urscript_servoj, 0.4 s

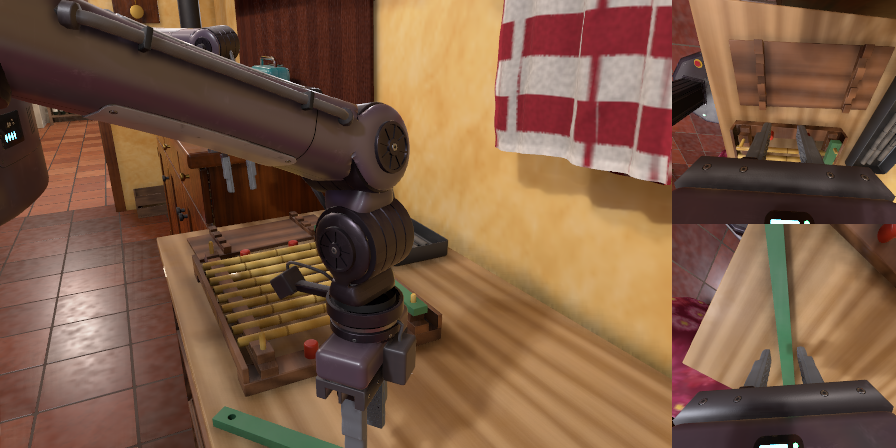R joints 107 55 -127 91 -67 10 -15, 499 -355 60, 0 0 -100, 64 76 0, 37. L joints 113 74 -114 114 -77 12 50, 428 304 143, 4 -19 -98, 99 17 1, 36. Torso joints 628. Base. Camera 385 -742 430, 21 91 -35, 97 -24 -3
servoj([1.8728, 0.9570, -2.2230, 1.5817, -1.1650, 0.1675, -0.2685]) # right
rq_move(169) # right
servoj([1.9760, 1.2836, -1.9910, 1.9834, -1.3408, 0.2119, 0.8733]) # left
rq_move(172) # left
set_torso([0.628])
set_base([0.000, 0.000, 0.0000])

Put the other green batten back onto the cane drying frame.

servoj([1.8602, 0.9552, -2.2246, 1.5795, -1.1515, 0.1597, -0.2653]) # right
